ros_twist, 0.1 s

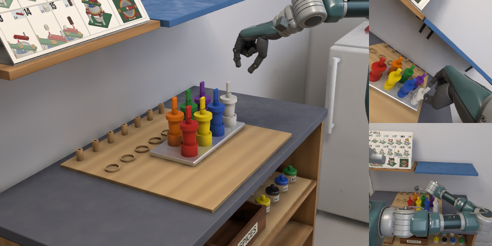R 491 -269 218, 29 -1 -96, 96 -3 29, 10, tips 15 29 124, 15 65 125, 7 44 74, -10 40 66, -22 39 60. Base. Camera -55 961 613, 47 -79 -38, -86 -50 -2

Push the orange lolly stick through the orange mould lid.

twist: {linear: {x: 0.000, y: 0.000, z: 0.000}, angular: {x: 0.00, y: 0.00, z: 0.00}}
gripper: {position: 0.011}
thumb: {thumb_x: 0.000, thumb_y: 0.000, thumb_z: 0.000}
index: {index_x: 0.000, index_y: 0.000, index_z: 0.000}
middle: {middle_x: 0.000, middle_y: 0.000, middle_z: 0.000}
ring: {ring_x: 0.000, ring_y: 0.000, ring_z: 0.000}
little: {little_x: 0.000, little_y: 0.000, little_z: 0.000}
cmd_vel: {linear: {x: 0.000, y: 0.000}, angular: {z: 0.00}}
